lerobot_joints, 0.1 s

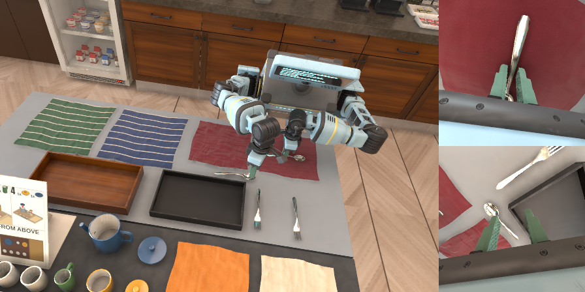R joints 159 19 -101 57 -68 103 -33, 658 -175 145, 0 0 -100, 94 -34 0, 41. L joints 142 9 -84 105 102 -95 7, 435 -29 18, 0 0 -100, -100 -1 0, 16. Torso joints 160. Base. Camera 1378 -289 1010, -69 -3 -73, -13 99 9
{"right_j1.pos": 158.7, "right_j2.pos": 19.2, "right_j3.pos": -100.8, "right_j4.pos": 56.5, "right_j5.pos": -67.6, "right_j6.pos": 102.6, "right_j7.pos": -32.8, "right_grip.pos": 38, "left_j1.pos": 141.8, "left_j2.pos": 9.5, "left_j3.pos": -83.9, "left_j4.pos": 105.1, "left_j5.pos": 102.0, "left_j6.pos": -94.8, "left_j7.pos": 7.3, "left_grip.pos": 15, "t1.pos": 160.4, "forward.pos": 0.0, "left.pos": 0.0, "turn_left.pos": 0.0}

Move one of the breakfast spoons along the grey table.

{"right_j1.pos": 158.7, "right_j2.pos": 19.2, "right_j3.pos": -100.8, "right_j4.pos": 56.5, "right_j5.pos": -67.6, "right_j6.pos": 102.6, "right_j7.pos": -32.8, "right_grip.pos": 38, "left_j1.pos": 141.8, "left_j2.pos": 9.5, "left_j3.pos": -83.8, "left_j4.pos": 105.1, "left_j5.pos": 102.1, "left_j6.pos": -94.9, "left_j7.pos": 7.3, "left_grip.pos": 32, "t1.pos": 160.4, "forward.pos": -0.1, "left.pos": 0.2, "turn_left.pos": 0.0}
